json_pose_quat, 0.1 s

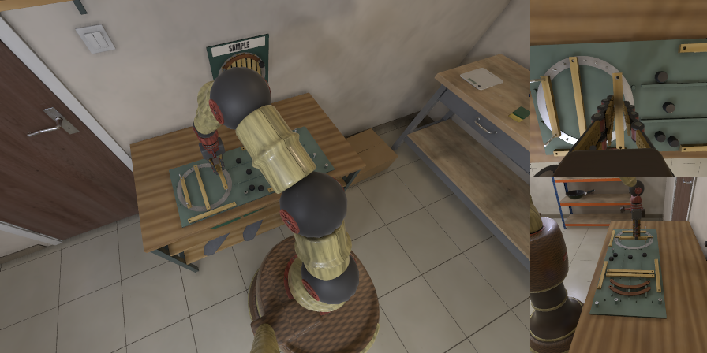R 628 134 86, 1 0 -100, -2 -100 0, 17. Camera 41 165 938, 46 -21 -86, -41 -91 0
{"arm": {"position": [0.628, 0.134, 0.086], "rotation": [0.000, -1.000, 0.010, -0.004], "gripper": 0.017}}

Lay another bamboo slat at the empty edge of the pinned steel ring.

{"arm": {"position": [0.628, 0.134, 0.078], "rotation": [-0.001, -1.000, 0.010, -0.004], "gripper": 0.010}}
